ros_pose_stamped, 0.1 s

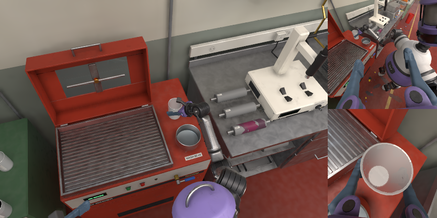R 452 -632 128, 75 -14 -65, -18 -98 0, 81. L 356 78 592, -37 -80 -47, -90 18 40, 100. Camera 144 120 1314, 25 -50 -83, -88 -47 2
right_pose: {position: {x: 0.4521, y: -0.6318, z: 0.1276}, orientation: {x: 0.903, y: -0.084, z: 0.418, w: 0.040}}
right_gripper: {position: 0.0808}
left_pose: {position: {x: 0.3561, y: 0.0779, z: 0.5919}, orientation: {x: 0.619, y: -0.594, z: 0.171, w: 0.486}}
left_gripper: {position: 0.1000}

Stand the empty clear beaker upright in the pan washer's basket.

right_pose: {position: {x: 0.4667, y: -0.5992, z: 0.1636}, orientation: {x: 0.906, y: -0.044, z: 0.420, w: 0.021}}
right_gripper: {position: 0.0749}
left_pose: {position: {x: 0.3562, y: 0.0779, z: 0.5918}, orientation: {x: 0.619, y: -0.593, z: 0.171, w: 0.486}}
